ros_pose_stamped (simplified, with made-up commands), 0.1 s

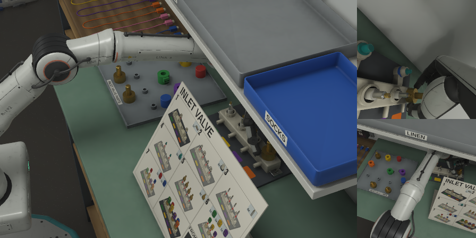R 839 -160 63, -16 -58 -80, 96 -29 2, 25, tips 20 34 177, 21 97 178, 10 63 91, -14 60 81, -31 58 73. Base. Camera 407 -1131 1130, 14 72 -68, 98 -22 -3
pose: {position: {x: 0.8390, y: -0.1596, z: 0.0633}, orientation: {x: 0.763, y: 0.564, z: -0.248, w: 0.195}}
gripper: {position: 0.0246}
thumb: {thumb_x: 0.0198, thumb_y: 0.0342, thumb_z: 0.1765}
index: {index_x: 0.0213, index_y: 0.0970, index_z: 0.1781}
middle: {middle_x: 0.0096, middle_y: 0.0633, middle_z: 0.0910}
ring: {ring_x: -0.0141, ring_y: 0.0600, ring_z: 0.0809}
little: {little_x: -0.0313, little_y: 0.0582, little_z: 0.0732}
base: {forward: 0.0000, left: 0.0000, turn_left: 0.000}

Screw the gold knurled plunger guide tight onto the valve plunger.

pose: {position: {x: 0.8377, y: -0.1593, z: 0.0632}, orientation: {x: 0.663, y: 0.649, z: -0.258, w: 0.272}}
gripper: {position: 0.0247}
thumb: {thumb_x: 0.0207, thumb_y: 0.0341, thumb_z: 0.1765}
index: {index_x: 0.0212, index_y: 0.0993, index_z: 0.1781}
middle: {middle_x: 0.0087, middle_y: 0.0606, middle_z: 0.1007}
ring: {ring_x: -0.0141, ring_y: 0.0587, ring_z: 0.0870}
little: {little_x: -0.0302, little_y: 0.0560, little_z: 0.0793}
base: {forward: -0.0001, left: 0.0002, turn_left: 0.000}
